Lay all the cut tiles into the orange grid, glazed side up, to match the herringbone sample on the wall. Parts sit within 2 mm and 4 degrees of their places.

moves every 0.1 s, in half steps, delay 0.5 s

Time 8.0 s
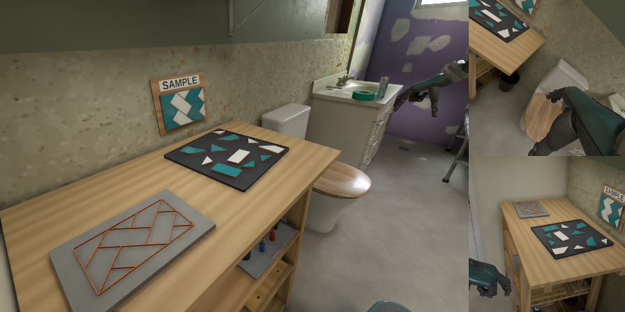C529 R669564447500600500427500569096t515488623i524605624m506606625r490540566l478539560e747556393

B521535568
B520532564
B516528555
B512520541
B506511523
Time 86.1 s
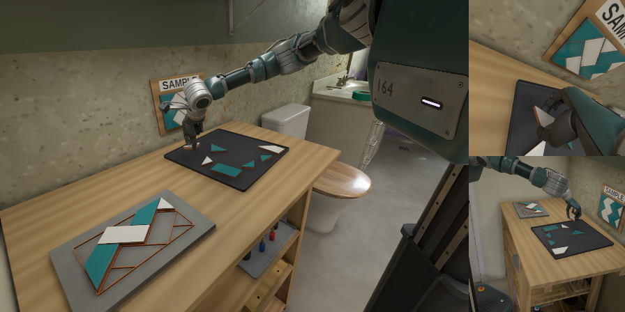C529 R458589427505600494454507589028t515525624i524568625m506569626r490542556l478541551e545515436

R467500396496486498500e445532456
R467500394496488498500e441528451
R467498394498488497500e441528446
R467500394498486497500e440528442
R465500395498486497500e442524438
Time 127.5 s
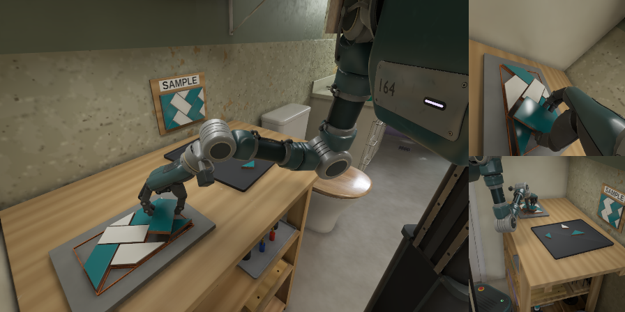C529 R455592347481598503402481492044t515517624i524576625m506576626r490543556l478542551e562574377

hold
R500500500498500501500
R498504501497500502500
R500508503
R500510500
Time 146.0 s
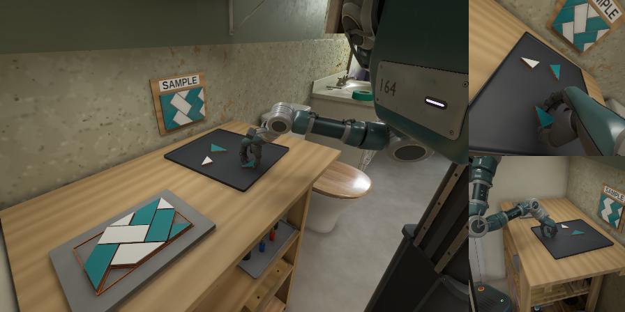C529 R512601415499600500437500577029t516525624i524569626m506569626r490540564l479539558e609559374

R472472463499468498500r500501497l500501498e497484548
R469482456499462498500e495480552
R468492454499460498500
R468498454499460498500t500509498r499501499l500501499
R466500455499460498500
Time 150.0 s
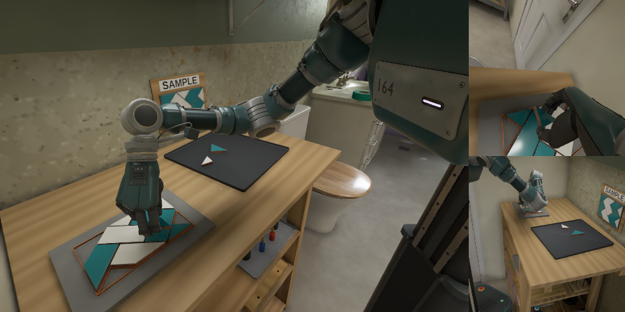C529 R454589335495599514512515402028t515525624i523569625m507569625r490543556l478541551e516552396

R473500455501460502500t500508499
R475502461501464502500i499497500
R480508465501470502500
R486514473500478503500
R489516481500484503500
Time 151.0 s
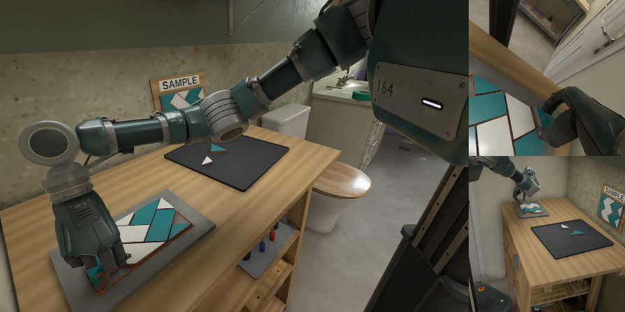C529 R439591314484598509570518430029t515525625i523569626m507569626r490543556l478541551e493542370

hold
R503500498
hold
hold
R503498498
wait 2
R504504499497502500500
R507508500497504500500
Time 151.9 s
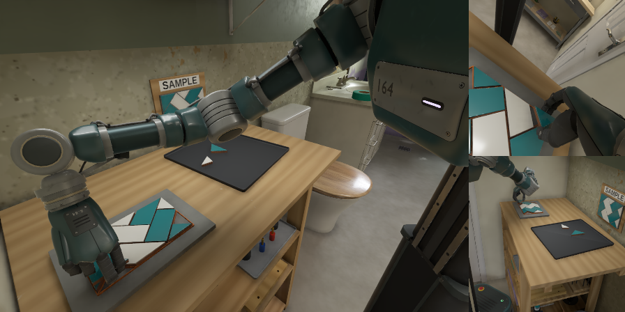C529 R439592313483598509572519434029t515525625i523569626m507569626r490543556l478541551e493542368

R508510501496506501500
R506508498
R504510499
R502510499
R502512499
R502510496
R503508498
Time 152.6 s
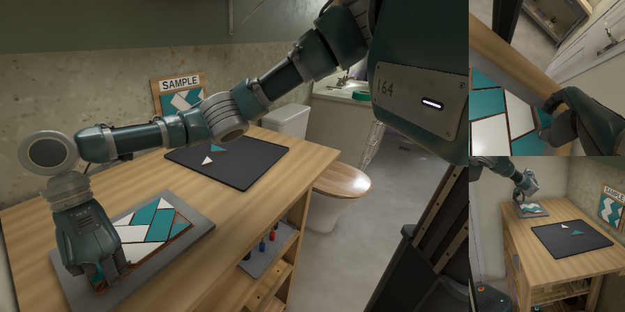C529 R440594313483598507571517431029t515525625i523569626m507569626r490543556l478541551e494543369

R506504498
R507502500
R506500498507500500500
R504502495512502499500
R503500493510502500500t502509498i500497499m499495498
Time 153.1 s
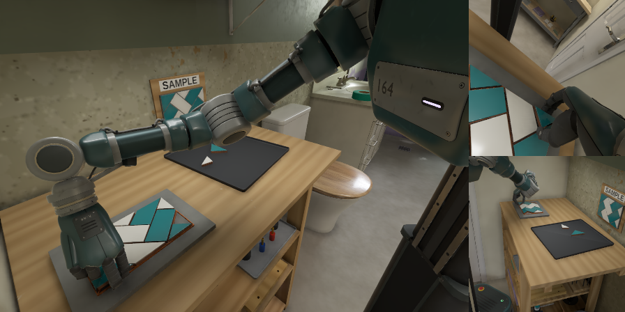C529 R440597313483598507570517431029t515525625i523569626m507569626r490543556l478541551e495544369

R502500496
Rt502511497
Rt502510498
Rt501508498i500498499m500497499
Rt500503500i500499500m500499500
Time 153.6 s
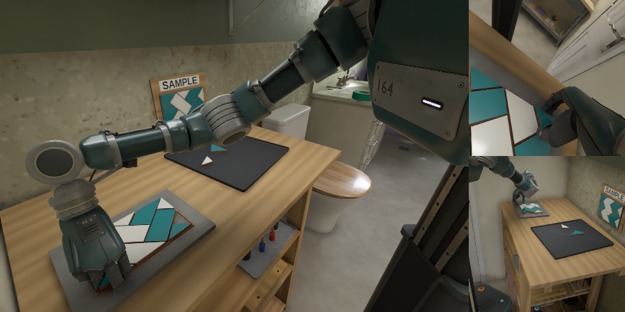C529 R440598313483598511570520431029t515525625i523568626m507569626r490543556l478541551e494544368

R503496498t500499500i500501500m500501500
Rt500499500
Rt500498500i500502500m500502500
Rt500498500i500503500m500502500
R503496498t500497500i500504500m500503500
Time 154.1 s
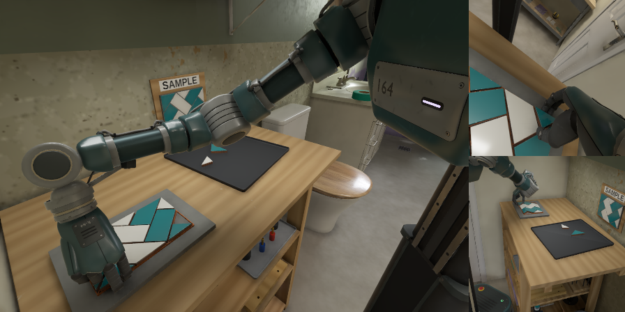C529 R440598313483598512570521432029t515524624i524568625m506569625r490543556l478541551e494544368

R503490498r500499502l500499501
R505484497m500502500r500497503l501497503
R504474495r500498506l501498505
R507468495r500499504e491486509
R511470512500498500500r500500503e490480527
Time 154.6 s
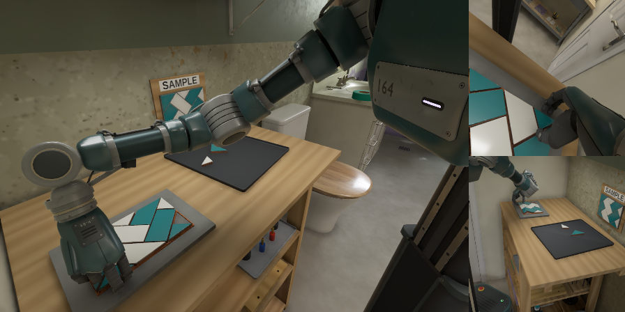C529 R440597313483598512570521431034t515522625i524571625m506571625r490543556l478541551e494544368

R514480534499494498500t500501500r500500502l500501503
R519488562498490497500r500500502
R523492582498488497500r500500502
R528494595499486496500r500500502l500500502
R530498599498486494500r500500502
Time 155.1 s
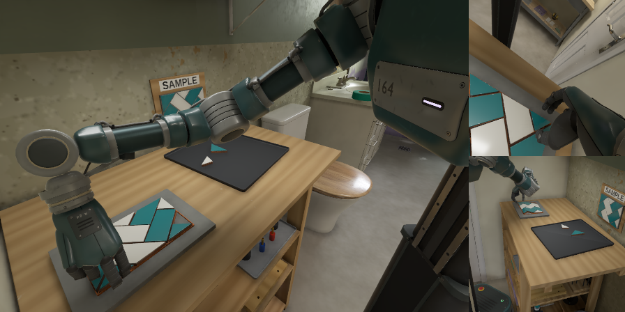C529 R441592312483598512570521432039t515520625i524573625m506573625r490541561l478539556e494543369

R528498600498486494500r500500502
R530498601498486494500l501499501
R530498601498484494500e529476570
R530498601497486495500e526466572
R528498600498486494500e530468564
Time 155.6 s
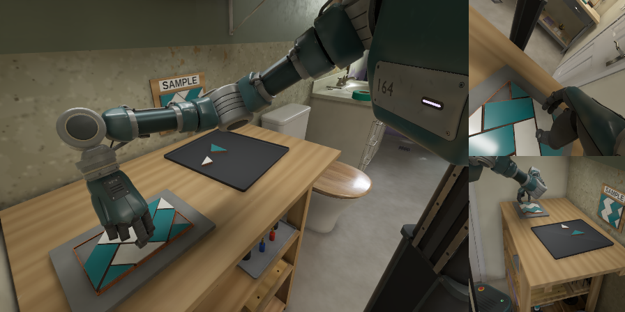C529 R447589332484598509577518439038t515520625i524573625m506574625r490540564l478540559e497541384

R528500600498486494500e529466558
R528500600498484494500e526460555
R530498601499484496500
R530498601499486496500
R529498601499486496500e530470540
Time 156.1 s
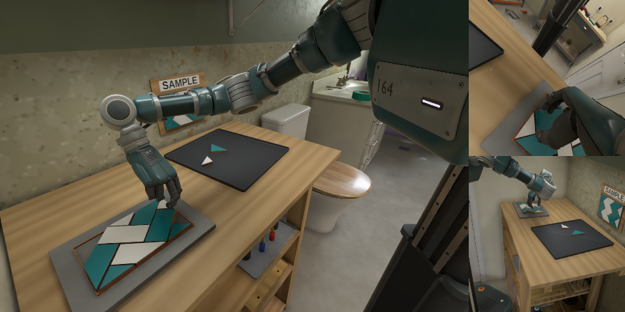C529 R454589358488599505585512449038t515520625i524573625m506574625r490540566l479539560e506537403

R528498600500486493500e522462536
R528498600500484493500e522464531
R528498600501484494500
R530498599499486496500
R530504591499488496500
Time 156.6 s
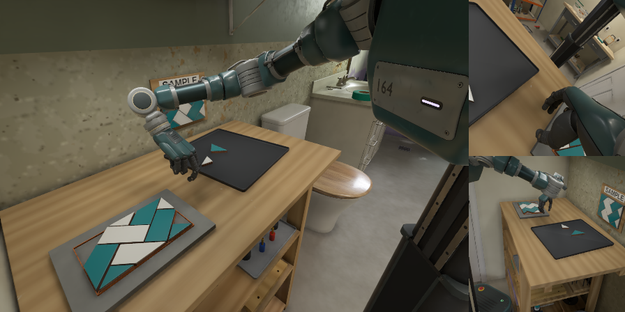C529 R461589385492600502592508461038t515520625i524573625m506574625r490540566l479539560e514529417

R525510580501488494500
R518516561502490496500
R513520540502494499500
R509516520502496499500
hold
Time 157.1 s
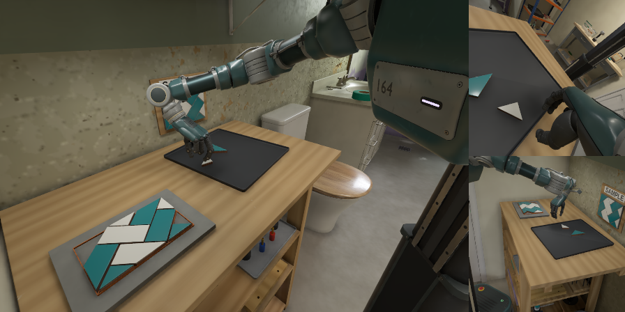C529 R469589412498600500596502473038t515520625i524573625m506574625r490540566l479539560e521521425

hold
hold
hold
R505516497t500502500i500498500m500498500
R508532497t500504499i500499500m500498499l500500499
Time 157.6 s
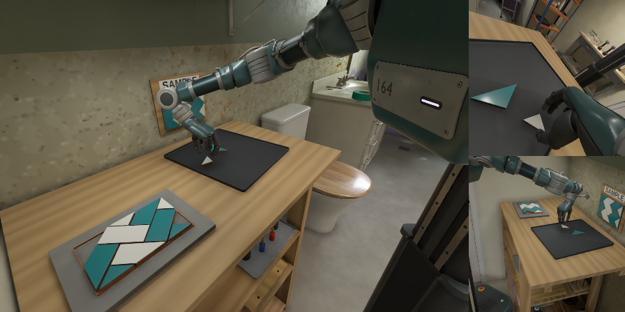C529 R472593424500600500598500480038t515520625i524573625m506574625r490540566l479539560e523520426

R508536497t501509499i500497500m500496499r500500498l500500498
R503526498t500501500i500499500m500499500r500499500l500500499
R502516499r500500501
R502510499r500500501l500500501
R503504498t500498500
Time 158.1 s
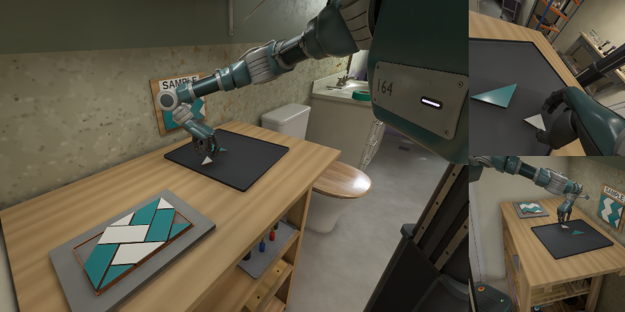C529 R472596424501600500598500479036t515521625i524572625m506573625r490540566l479539560e523521426

hold
hold
hold
Rt500505500i500496500m500495500
R502500499
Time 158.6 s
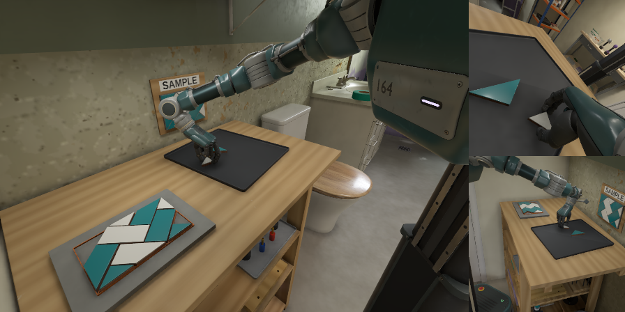C529 R473601424500600500598500479032t515523624i524571625m506571625r490540566l479539559e522524424

Ri500495500m500495500
Rt500504500i500495500m500495500
Rt500499500i500495500m500500499
Rt500503499i500499499m500499499
Rt500508498i499499499m500497499r500500498l501500498
Rt501512497i499498499m500496499r500500497
R502492496t501508498l501500497
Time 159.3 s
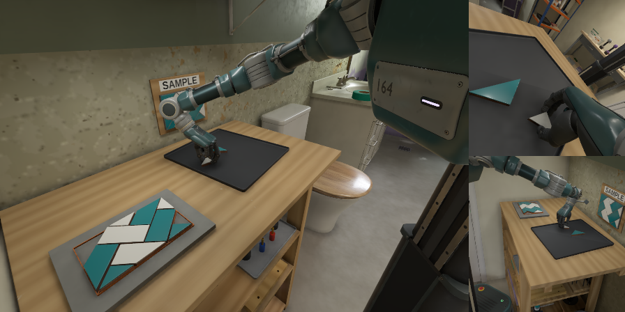C529 R473602424500600500598500479025t515527624i524567625m506567625r490540566l478539560e522524424

R502484496r500500497l501500497
R502474499i500496499m500495499r500500497
R500466497r500500497l501500498
R500460490499506498500r500500497l500500498
R500458478499514498500t500508498i499496499m500496498l500500498
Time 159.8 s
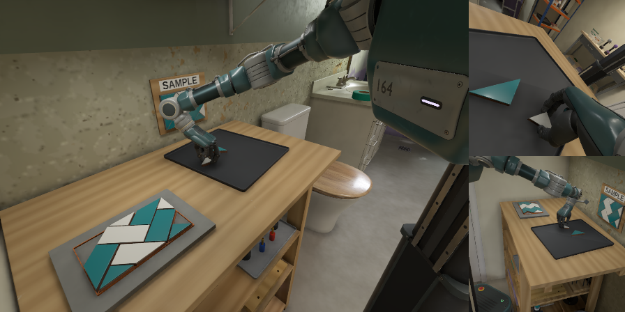C529 R473602424500600500598500480023t515528624i524566625m506566625r490540565l479539558e522524424

R499464467498526497500r500501497l500500498
R497472458498534497500l500501498
R496484452497538495500m500495498
R496492449497538495500t500509498r499501498e498502497
R496498449497540495500l500501499
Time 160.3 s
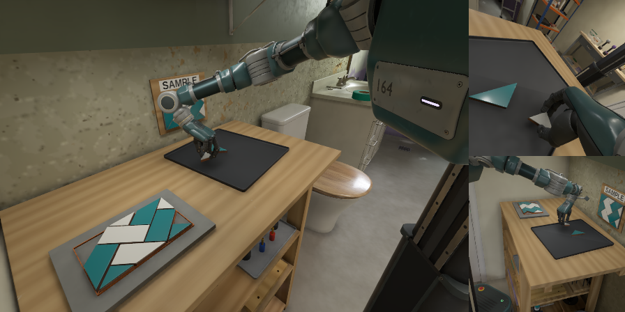C529 R473595423501600500598499478022t516528624i524566625m506565626r490540560l479539555e523521426

R496498449495540496500t500510498i499495499r499501499
R496498449495540496500r500502499l500501499
R497498451496540498500l500501499
R497498451496540498500
R497498451493540497500
